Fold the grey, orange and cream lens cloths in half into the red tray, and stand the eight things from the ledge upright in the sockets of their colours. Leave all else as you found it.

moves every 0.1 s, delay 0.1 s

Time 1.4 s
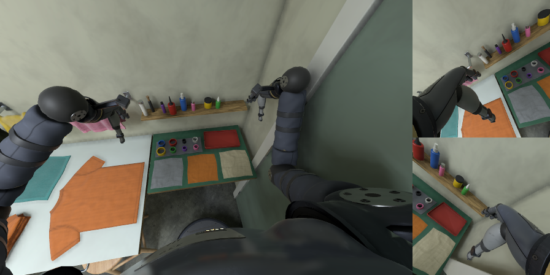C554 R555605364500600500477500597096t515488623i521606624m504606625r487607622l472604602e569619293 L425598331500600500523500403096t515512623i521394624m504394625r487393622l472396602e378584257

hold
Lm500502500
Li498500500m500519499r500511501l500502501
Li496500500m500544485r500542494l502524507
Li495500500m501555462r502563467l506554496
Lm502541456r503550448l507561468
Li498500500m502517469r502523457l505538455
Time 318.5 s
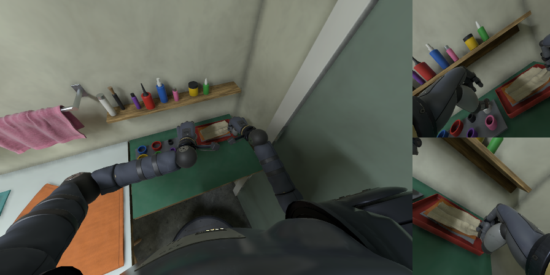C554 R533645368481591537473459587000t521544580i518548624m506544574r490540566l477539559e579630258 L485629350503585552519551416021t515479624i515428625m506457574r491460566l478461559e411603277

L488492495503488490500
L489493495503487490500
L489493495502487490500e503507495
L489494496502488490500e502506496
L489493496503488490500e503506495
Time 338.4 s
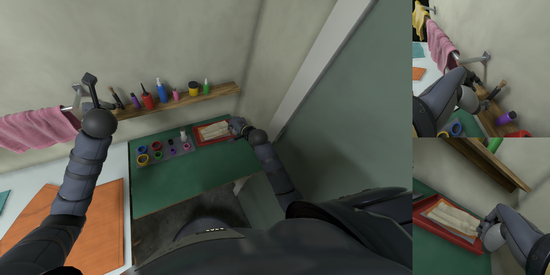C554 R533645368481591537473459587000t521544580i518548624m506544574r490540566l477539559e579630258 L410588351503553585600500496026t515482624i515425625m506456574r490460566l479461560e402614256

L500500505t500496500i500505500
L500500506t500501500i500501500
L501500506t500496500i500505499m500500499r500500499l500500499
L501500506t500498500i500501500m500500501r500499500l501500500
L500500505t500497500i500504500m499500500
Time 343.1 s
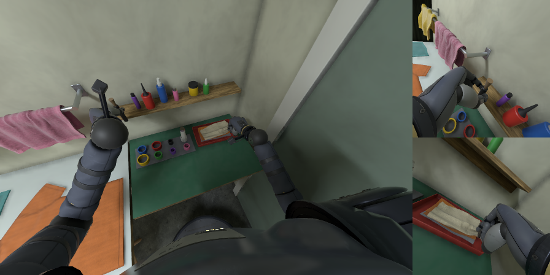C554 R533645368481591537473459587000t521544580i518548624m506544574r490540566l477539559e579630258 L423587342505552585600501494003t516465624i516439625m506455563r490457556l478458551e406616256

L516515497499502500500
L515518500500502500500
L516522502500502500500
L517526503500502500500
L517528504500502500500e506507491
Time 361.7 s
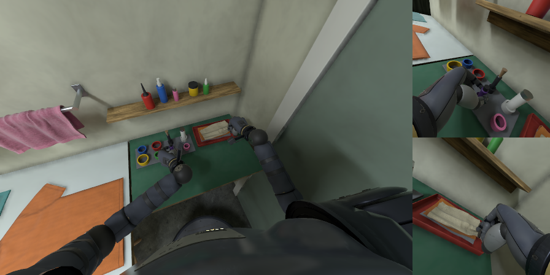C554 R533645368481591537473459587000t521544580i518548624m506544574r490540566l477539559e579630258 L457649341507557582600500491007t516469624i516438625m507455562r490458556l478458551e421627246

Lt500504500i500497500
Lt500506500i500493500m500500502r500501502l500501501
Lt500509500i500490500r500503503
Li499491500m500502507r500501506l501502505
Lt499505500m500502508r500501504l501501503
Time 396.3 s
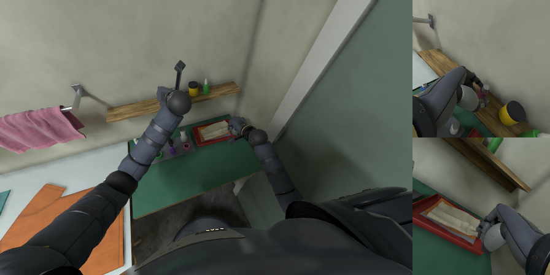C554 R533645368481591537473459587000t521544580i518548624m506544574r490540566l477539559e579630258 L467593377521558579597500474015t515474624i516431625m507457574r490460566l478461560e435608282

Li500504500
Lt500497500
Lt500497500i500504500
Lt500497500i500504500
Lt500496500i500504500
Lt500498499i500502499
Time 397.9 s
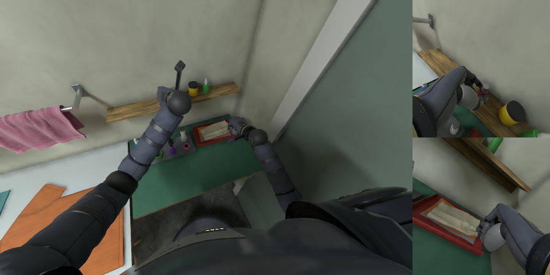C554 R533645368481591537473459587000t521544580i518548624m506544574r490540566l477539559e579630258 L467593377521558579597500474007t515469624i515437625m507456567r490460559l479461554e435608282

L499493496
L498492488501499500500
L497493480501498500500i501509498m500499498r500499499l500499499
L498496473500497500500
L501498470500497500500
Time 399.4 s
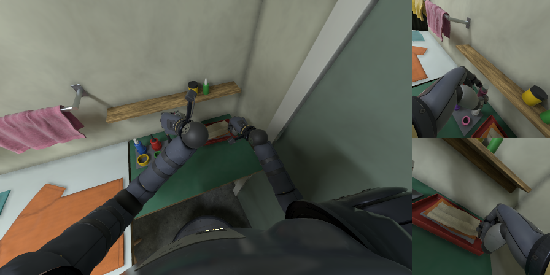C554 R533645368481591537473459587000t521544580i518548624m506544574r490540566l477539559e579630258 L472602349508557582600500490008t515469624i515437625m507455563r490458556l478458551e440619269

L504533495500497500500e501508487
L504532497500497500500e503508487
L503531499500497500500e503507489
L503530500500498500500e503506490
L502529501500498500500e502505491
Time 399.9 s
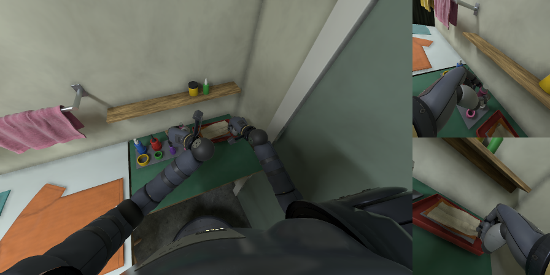C554 R533645368481591537473459587000t521544580i518548624m506544574r490540566l477539559e579630258 L475619347503557582600500496008t515469624i515437625m507455563r490458556l478458551e440623263

L501529501e502504492
L501529501500498500500e502504492
L501529500e503504493
L501528500e502503493
L500527500e501503494
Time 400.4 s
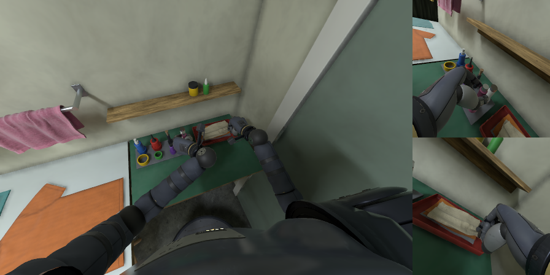C554 R533645368481591537473459587000t521544580i518548624m506544574r490540566l477539559e579630258 L475634348500557582600500499008t515469624i515437625m507455563r490458556l478458551e442626258

L499523500
L499517500
L500509500
hold
hold
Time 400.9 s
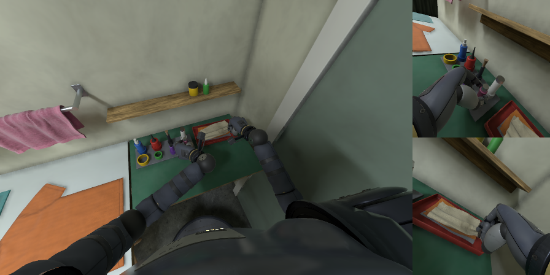C554 R533645368481591537473459587000t521544580i518548624m506544574r490540566l477539559e579630258 L475645348500557582600500499008t515469624i515437625m507455563r490458556l478458551e442627256

hold
L499500500
L499501500
hold
L499503499
L499504499
L500505500t500491497i502509497r500499500
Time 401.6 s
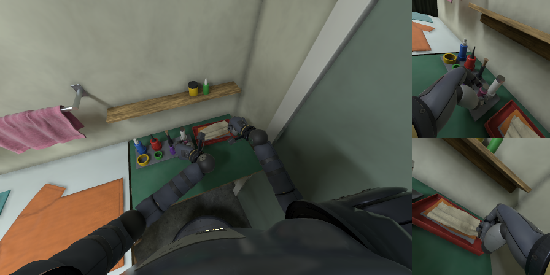C554 R533645368481591537473459587000t521544580i518548624m506544574r490540566l477539559e579630258 L475645348500557582600500499008t515469624i515437625m507455563r490458556l478458551e442627256

L500504500
L500504500
L500504500
L500504500
L500504500
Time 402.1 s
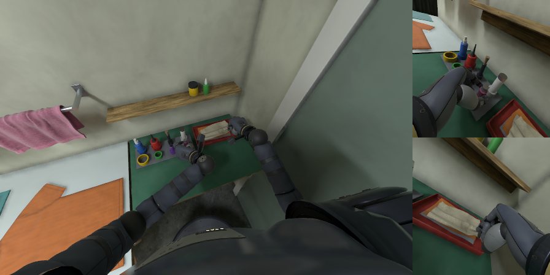C554 R533645368481591537473459587000t521544580i518548624m506544574r490540566l477539559e579630258 L475648348500557582600500499008t515469624i516437625m507455563r490457556l478458551e442627255

L500505500
L500505500
L500504500
L500504500
L500504500
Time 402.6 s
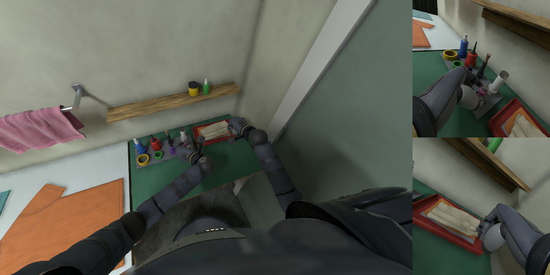C554 R533645368481591537473459587000t521544580i518548624m506544574r490540566l477539559e579630258 L475650348500557582600500499008t515469624i516437625m507455563r490457556l478458551e442628255

L500504499
hold
hold
hold
Lt500494499i500505499
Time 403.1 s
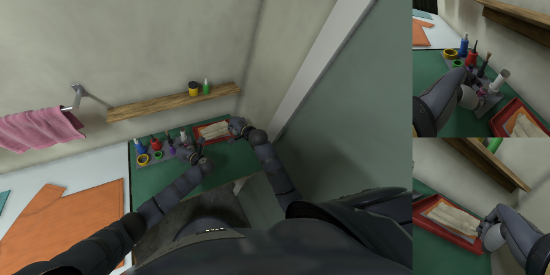C554 R533645368481591537473459587000t521544580i518548624m506544574r490540566l477539559e579630258 L475652348500557582600500499007t515469624i516437625m507455563r490457556l478458551e443628254

Lt500499500i500501500
Lt500501500i500499500
Lt500502500i500498500
Lt499503500i500497500
Lt500506500i500495500m500500501r500500501l500500501
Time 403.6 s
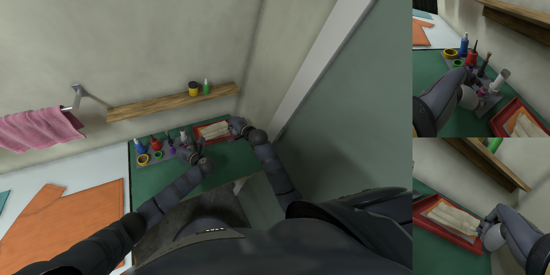C554 R533645368481591537473459587000t521544580i518548624m506544574r490540566l477539559e579630258 L475652348500557582600500499011t515471624i516435625m507455563r490457556l478458551e443628254

Lt500509500i500493500m500501505r500502503l500502504
Li499494500m500502507r500503504l500501503
Li499496500m499502507r500503504l500501504
Lt500502500m499500506r500501505l500500503
Li500499500m500499504r500500505l500500503
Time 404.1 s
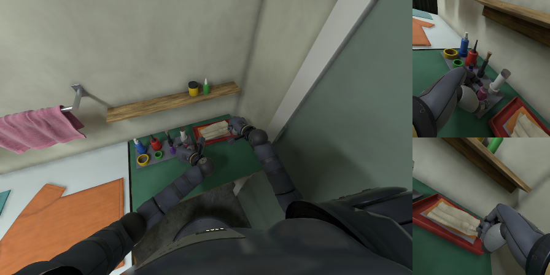C554 R533645368481591537473459587000t521544580i518548624m506544574r490540566l477539559e579630258 L475652348500557582600500499022t515480624i515427625m506458570r490460561l478460555e443628254

Lm500500502l501500502
Lm500499502
Lr500500501l501500501
hold
Ll500501501
hold
L500499498t500506500i500494500
L500498491t500507500i500493500l501501501
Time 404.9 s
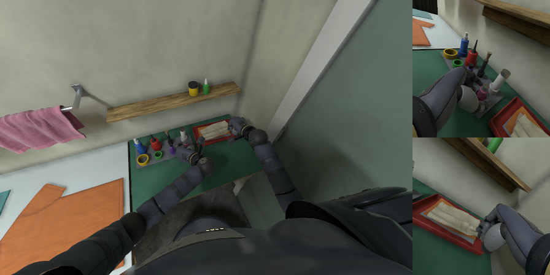C554 R533645368481591537473459587000t521544580i518548624m506544574r490540566l477539559e579630258 L475652348500557582600500499024t515480624i515426625m506456574r490460566l478460559e443628254

L500495482e493503492
L500490474
L502483473
L507474482501501500500
L512466493501502500500e503498505
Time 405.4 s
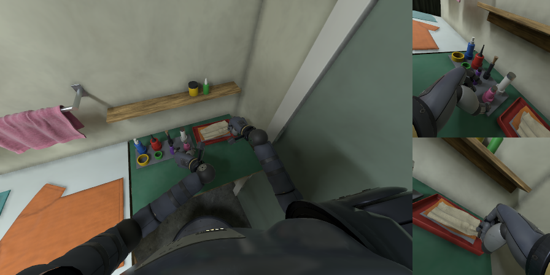C554 R533645368481591537473459587000t521544580i518548624m506544574r490540566l477539559e579630258 L475647338501557582600500499034t515487624i515419625m506456574r490460566l479461559e440630249

L515459500501502500500e510497511
L517455503501502500500e516496512
L516456504501502500500e513493519
L514458507502503500500e504486531
L510462512e497480539
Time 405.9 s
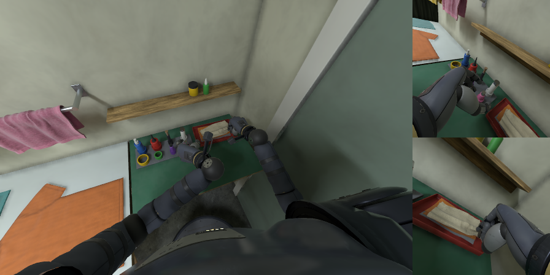C554 R533645368481591537473459587000t521544580i518548624m506544574r490540566l477539559e579630258 L483626337504556583600500495035t515487624i515419625m506456574r490460566l479461559e445628255

L505464518501502500500e494475543
L501465525e493472541
L498465531500502500500e493471538
L496467536501502500500e490466538
L495471539501502500500e486461538
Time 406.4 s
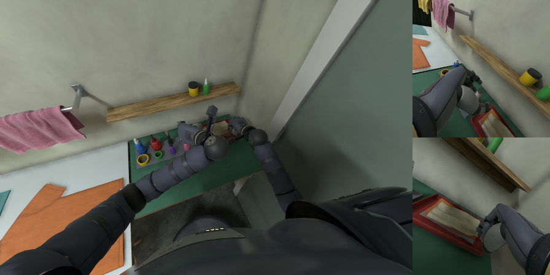C554 R533645368481591537473459587000t521544580i518548624m506544574r490540566l477539559e579630258 L485607348507554584600500492035t515487624i515419625m506456574r490460566l479461559e442615276

L495476541501502500500e485458535
L496481541e488459530
L499488539500502500500e493463524
L502492535e498468519
L503496528e502474514
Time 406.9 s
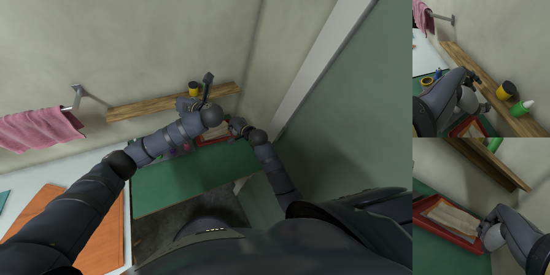C554 R533645368481591537473459587000t521544580i518548624m506544574r490540566l477539559e579630258 L484595369509553584599501489035t515487624i515419625m506456574r490460566l479461559e437594293

L502498520e503481510
L501499509e501490505
Le500497501
L500500499
hold
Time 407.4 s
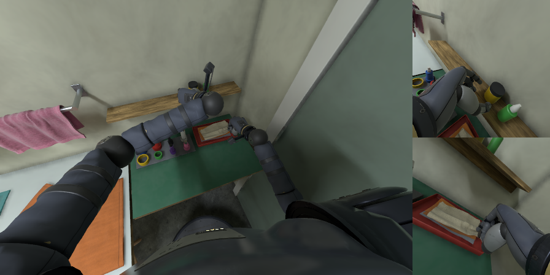C554 R533645368481591537473459587000t521544580i518548624m506544574r490540566l477539559e579630258 L485594378510553584599501488035t515487624i515419625m506456574r490460566l479461559e438585297

L500501501
L501500503
L501500505e501495503
L501500505e500492504
L500500505e500493503
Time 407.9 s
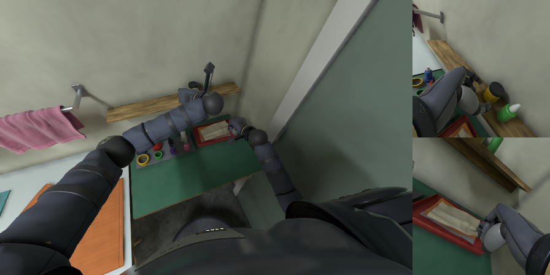C554 R533645368481591537473459587000t521544580i518548624m506544574r490540566l477539559e579630258 L485594379510553584599500488035t515487624i515419625m506456574r490460566l479461559e438584298

L500500506500500499500e501494502
L501500506e501494502
L501500505e502494503
L501500505e500494502
L500500506e501494502
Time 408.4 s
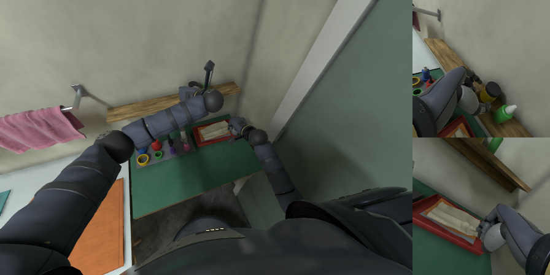C554 R533645368481591537473459587000t521544580i518548624m506544574r490540566l477539559e579630258 L486594382510553584599500488035t515487624i515419625m506456574r490460566l479461559e439581299

L500500506e502494502
L501500505e502494502
L501500505e502494502
L501500505e502494502
L501500506e502494502
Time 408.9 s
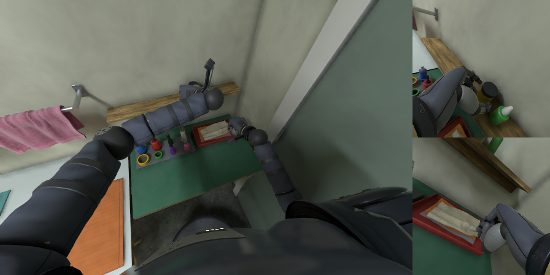C554 R533645368481591537473459587000t521544580i518548624m506544574r490540566l477539559e579630258 L486595386510553584599500488035t515487624i515419625m506456574r490460566l479461559e440578300

L501500506e503495502
L500500505e502495502
L500500505e502494502
L500500504e502494502
L500500502e502498501
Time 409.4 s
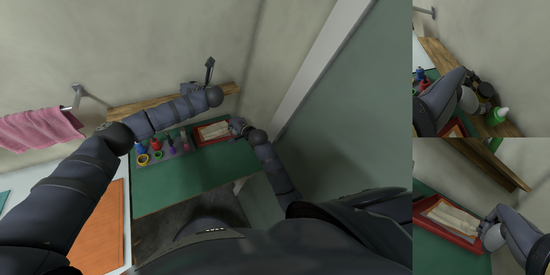C554 R533645368481591537473459587000t521544580i518548624m506544574r490540566l477539559e579630258 L486595389510553584599500488035t515487624i515419625m506456574r490460566l479461559e441575301

hold
L500500500
hold
Lt500494500i500505500
hold
Li500505500
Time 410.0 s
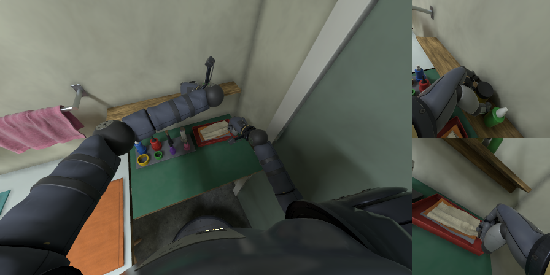C554 R533645368481591537473459587000t521544580i518548624m506544574r490540566l477539559e579630258 L486595389510553584599500488033t515486624i515420625m506456574r490460566l479461559e441574302

Lt500496500i500505500
Li500505500
Lt500501500i500501500
Lt500497500i500503500m500500499
Lt501492499i501507499m500500497r500499498l500499498
Lt501490498i501509498r500500497l501500497
Lt501489498i501511498m500500497r500500497l501500497
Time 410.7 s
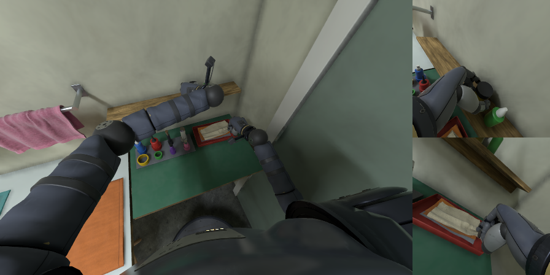C554 R533645368481591537473459587000t521544580i518548624m506544574r490540566l477539559e579630258 L486595389510553584599500488025t515481624i515426626m506456573r490460565l479461559e441574302

Lm500500497r500500497l501500497
Lm500500497r500500497
Lm500500497r500500497l500500498
Lm500500497r500500497l500500498
hold
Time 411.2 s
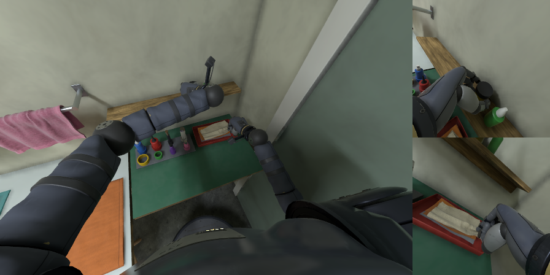C554 R533645368481591537473459587000t521544580i518548624m506544574r490540566l477539559e579630258 L486595389510553584599500488024t515480624i515427625m506456568r490460561l479461555e441574302

L500498499m500500497r500499498l500499498
L500494496501500500500
L499492491501501500500m500500497r500499498
L497493483
L496495475500501500500m500499498r500499499l500499499
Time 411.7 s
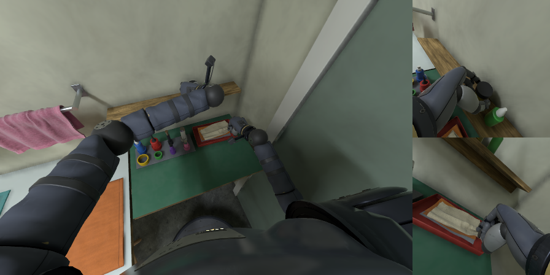C554 R533645368481591537473459587000t521544580i518548624m506544574r490540566l477539559e578630258 L486593387511553584599500487024t515480624i515427625m506456564r490459558l479460552e440574301

L495496469e481503497
L493498468500501500500e480503496
L491500470500501500500r499499499e480505495
L490502471500501500500e480506494
L488504471500501500500e481514491
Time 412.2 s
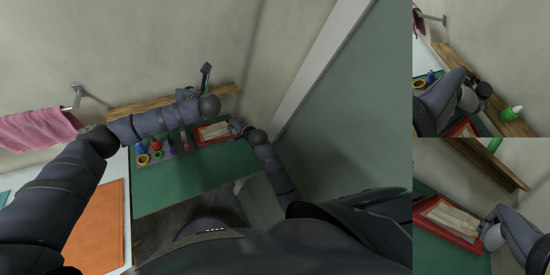C554 R533645368481591537473459587000t521544580i518548624m506544574r490540566l477539559e579630258 L483591372513552584599500485024t515480624i515427625m506455562r490458557l478459551e430576300

L486505471500501500500e482520488
L484506472499501500500e482524485
L483506476500501500500e484527482
L482506479e488535477
L481507482e491538474
